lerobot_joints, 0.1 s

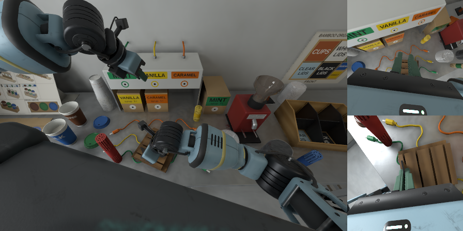R joints 71 -1 -84 98 -128 72 12, 317 194 96, 5 49 -87, 99 -11 0, 4. L joints 118 64 -87 126 -102 76 50, 473 250 343, 56 -14 -82, -25 -97 0, 17. Torso joints 491. Base. Head 17 49. Camera 123 23 592, 63 19 -75, 29 -96 0
{"right_j1.pos": 70.8, "right_j2.pos": -1.4, "right_j3.pos": -83.5, "right_j4.pos": 98.5, "right_j5.pos": -127.9, "right_j6.pos": 71.7, "right_j7.pos": 11.8, "right_grip.pos": 3, "left_j1.pos": 117.9, "left_j2.pos": 63.6, "left_j3.pos": -86.7, "left_j4.pos": 125.6, "left_j5.pos": -102.1, "left_j6.pos": 75.9, "left_j7.pos": 50.1, "left_grip.pos": 15, "t1.pos": 491.3, "forward.pos": 0.0, "left.pos": 0.0, "turn_left.pos": 0.0, "pan.pos": 17.1, "tilt.pos": 48.7}

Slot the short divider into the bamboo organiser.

{"right_j1.pos": 71.1, "right_j2.pos": -1.7, "right_j3.pos": -83.6, "right_j4.pos": 98.3, "right_j5.pos": -127.8, "right_j6.pos": 72.1, "right_j7.pos": 12.0, "right_grip.pos": 1, "left_j1.pos": 117.9, "left_j2.pos": 63.6, "left_j3.pos": -86.7, "left_j4.pos": 125.6, "left_j5.pos": -102.1, "left_j6.pos": 75.9, "left_j7.pos": 50.1, "left_grip.pos": 15, "t1.pos": 491.3, "forward.pos": 0.1, "left.pos": -0.1, "turn_left.pos": 0.0, "pan.pos": 17.0, "tilt.pos": 48.7}
